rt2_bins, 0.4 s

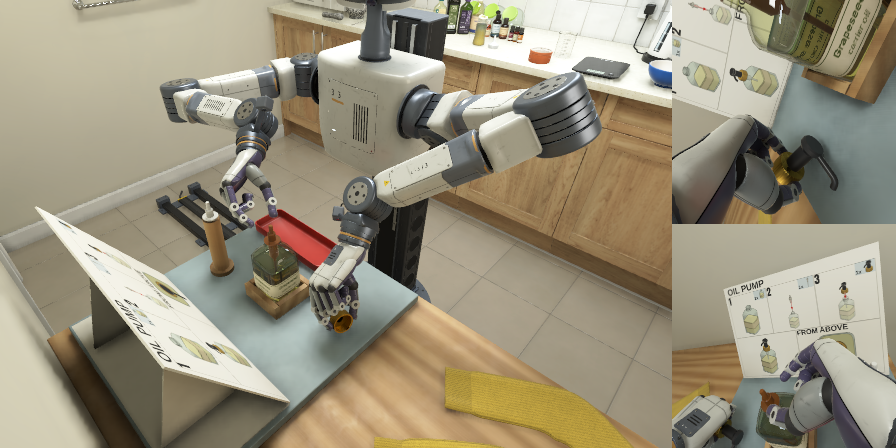R 513 124 205, 9 81 -58, 99 -12 -1, 20, tips 15 23 125, 15 71 125, 6 43 74, -10 40 66, -22 39 60. L 500 320 66, 14 46 -87, -96 27 -1, 20, tips 15 -22 124, 15 -71 125, 6 -43 70, -10 -40 63, -21 -39 56. Base. Camera 866 673 678, -56 -56 -61, -70 71 -1

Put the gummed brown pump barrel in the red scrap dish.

0 128 128 128 128 128 128 204 128 128 128 128 128 128 128 128 128 128 128 128 128 128 128 126 130 180 71 134 139 240 128 128 128 128 128 128 128 128 126 128 128 126 127 128 127 128 128 128
